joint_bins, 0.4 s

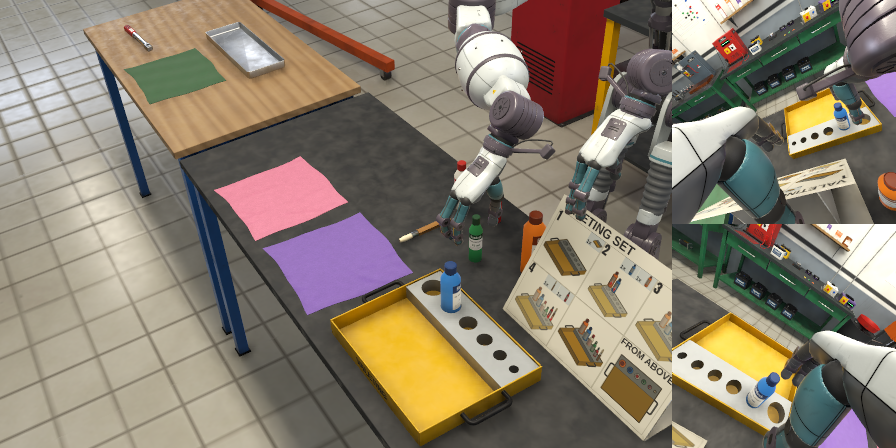R joints 98 8 -95 63 53 -72 77, 895 98 225, 3 1 -100, 97 -23 2, 77, tips 21 9 154, 30 107 155, 5 107 155. L joints 104 57 -90 100 69 -68 48, 757 288 334, -4 -2 -100, -100 1 4, 119, tips 22 14 152, 30 -130 154, 6 -130 154. Torso joints 556. Base. Camera 1909 892 1288, -49 -61 -63, -73 68 -9

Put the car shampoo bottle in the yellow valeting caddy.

131 145 126 188 123 107 158 170 128 128 128 128 128 128 128 128 128 128 128 128 128 128 128 128 255 128 128 128 128 128 128 128 128 128 128 128 128 128
